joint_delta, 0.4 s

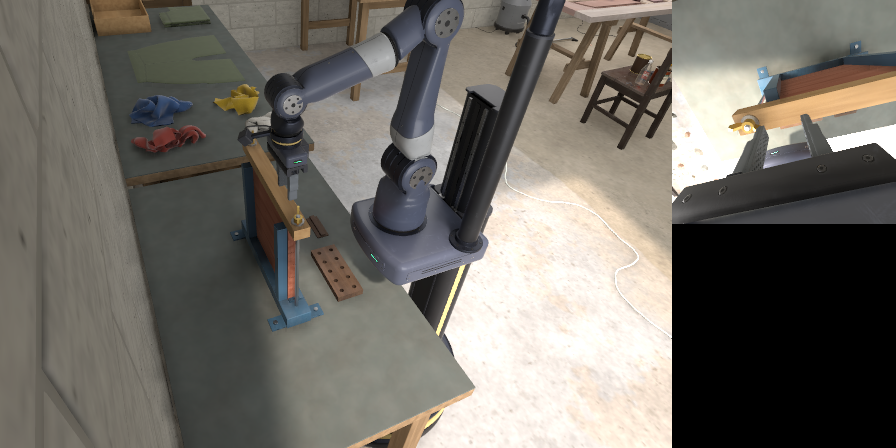R joints -1 8 99 -1 74 -2, 388 5 1158, -1 -1 -100, 6 -100 1, 45. Torso joints 588. Base. Camera 670 780 1789, -35 -66 -67, -91 41 7

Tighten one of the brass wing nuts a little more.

R408502520504468258500 B500500500
